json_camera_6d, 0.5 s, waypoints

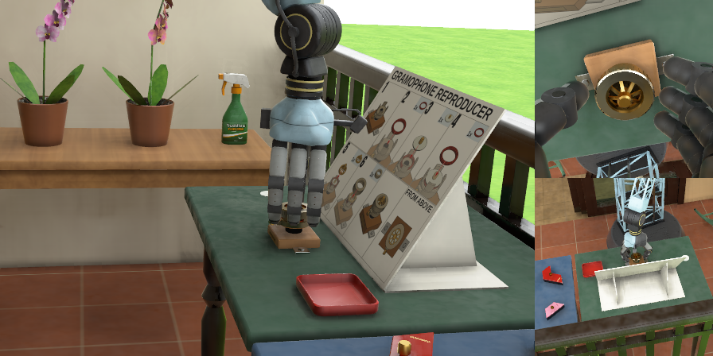R 46 41 1341, -6 96 26, -7 26 -96, 68, tips 0 -46 176, 30 44 178, 0 45 178, -30 44 178. Camera 453, 5 -96 -26
{"arm": {"position": [0.046, 0.041, 1.341], "rotation": [0.995, 0.080, -0.055, -0.074, 0.259, -0.963], "gripper": 0.068, "thumb": [0.000, -0.046, 0.176], "index": [0.030, 0.044, 0.178], "middle": [0.000, 0.045, 0.178], "ring": [-0.030, 0.044, 0.178]}}

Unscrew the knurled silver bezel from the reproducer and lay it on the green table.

{"arm": {"position": [0.047, 0.040, 1.340], "rotation": [0.466, 0.255, -0.847, -0.883, 0.075, -0.464], "gripper": 0.068, "thumb": [0.000, -0.046, 0.176], "index": [0.030, 0.044, 0.178], "middle": [0.000, 0.045, 0.178], "ring": [-0.030, 0.044, 0.178]}}
